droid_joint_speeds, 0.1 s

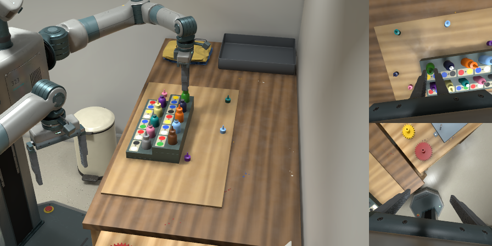R joints 104 56 -79 129 -70 102 -71, 440 -265 249, 0 0 -100, -54 -84 0, 128. L joints 88 74 -79 110 92 -99 50, 512 474 150, 0 0 -100, 24 -97 0, 22. Torso joints 642. Base. Camera 1209 -1159 1211, -32 75 -57, 92 40 0

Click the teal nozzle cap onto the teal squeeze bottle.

[0.00, 0.00, 0.00, 0.00, 0.00, 0.00, 0.00, 0.00, 0.10, -0.06, 0.08, -0.29, 0.02, -0.17, -0.22, 0.83, 0.000, 0.000, 0.000, 0.00]
